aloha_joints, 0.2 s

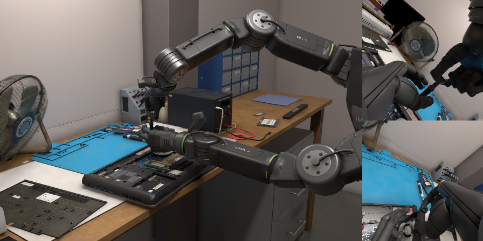R joints 116 12 -140 60 96 -81 114, 662 -243 138, 6 -5 -100, 26 -96 7, 3, tips 14 28 89, 15 48 91, 5 38 53, -9 36 47, -18 35 43. L joints 55 -12 -57 48 -45 -9 173, 663 -235 110, 23 -97 0, -97 -23 0, 23, tips 13 -22 105, 20 -57 106, 5 -57 105, -8 -34 55, -18 -33 50. Torso joints 565. Camera 730 846 450, -14 -95 -28, -99 14 0
[0.953, -0.210, -0.999, 0.841, -0.792, -0.156, 3.028, 0.28, 0.013, -0.022, 0.105, 0.020, -0.057, 0.106, 0.005, -0.057, 0.105, -0.008, -0.034, 0.055, -0.018, -0.033, 0.050, 2.031, 0.211, -2.451, 1.056, 1.677, -1.416, 1.991, 0.03, 0.014, 0.028, 0.089, 0.015, 0.048, 0.091, 0.005, 0.038, 0.053, -0.009, 0.036, 0.047, -0.018, 0.035, 0.043, 0.565]

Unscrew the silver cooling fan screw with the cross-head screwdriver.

[0.952, -0.210, -0.999, 0.841, -0.792, -0.156, 3.028, 0.29, 0.013, -0.022, 0.105, 0.020, -0.057, 0.106, 0.005, -0.056, 0.105, -0.008, -0.035, 0.055, -0.018, -0.033, 0.050, 2.026, 0.208, -2.450, 1.044, 1.678, -1.417, 1.985, 0.00, 0.016, 0.041, 0.083, 0.018, 0.035, 0.084, 0.005, 0.038, 0.053, -0.009, 0.036, 0.047, -0.018, 0.034, 0.043, 0.565]
